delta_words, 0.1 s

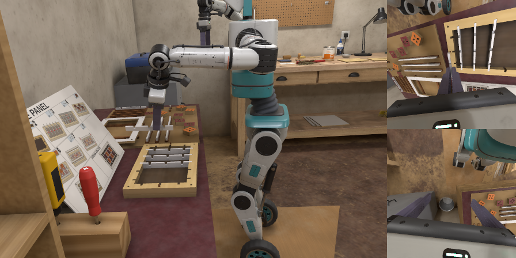R 62 169 1686, 0 100 0, -23 0 -97, 128. L -145 335 950, -16 93 33, -2 33 -94, 5. Base. Camera 450, -2 35 94, 100 5 0

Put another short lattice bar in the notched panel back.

L right 16 up 3 near 53 tipaway 1 close 5 B500500500
